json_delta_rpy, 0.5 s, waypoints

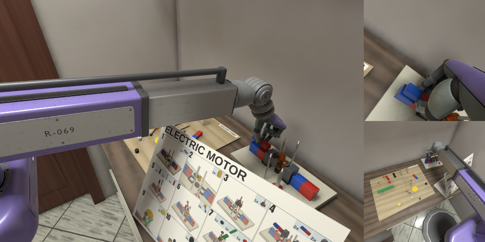R 812 -57 96, -13 1 -99, 99 -9 -13, 15, tips 14 32 122, 23 61 123, 6 62 122, -8 28 64, -17 31 56. Base. Camera 282 -422 584, 41 72 -57, 86 -51 -3

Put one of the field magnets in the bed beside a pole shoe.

{"arm": {"position": {"x": 0.7, "y": -2.7, "z": -14.0}, "rotation": {"roll": 0.6, "pitch": 4.6, "yaw": 0.0}, "grip": 0.00, "thumb": {"thumb_x": 2.4, "thumb_y": 22.0, "thumb_z": -9.0}, "index": {"index_x": -1.9, "index_y": -10.2, "index_z": -2.8}, "middle": {"middle_x": -0.3, "middle_y": -9.4, "middle_z": -3.7}, "ring": {"ring_x": -0.1, "ring_y": 0.0, "ring_z": -1.4}, "little": {"little_x": 0.9, "little_y": -0.9, "little_z": 1.5}}, "base": {"forward": -0.1, "left": -0.5, "turn_left": 0.0}}
